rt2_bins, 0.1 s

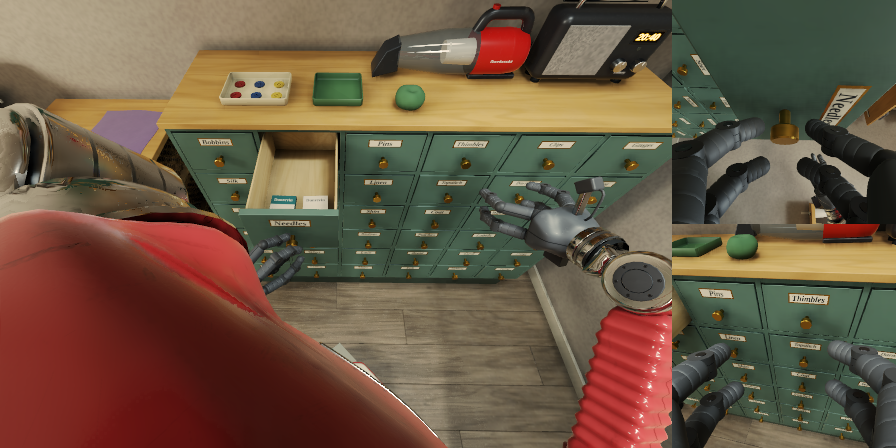R 535 68 142, 48 77 -42, 84 -54 -3, 78, tips 18 -50 147, 18 43 147, -18 43 147, -18 -43 147. L 204 317 43, 100 -2 0, 0 0 100, 32, tips 18 24 146, 18 -23 146, -18 -19 146, -18 19 146. Camera 70 51 552, 39 40 -82, 72 -70 0

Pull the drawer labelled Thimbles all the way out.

0 140 139 120 120 133 123 119 128 130 128 128 128 128 128 128 128 128 128 128 118 132 126 128 128 128 178 128 130 128 128 126 128 128 125 128 128 131 128
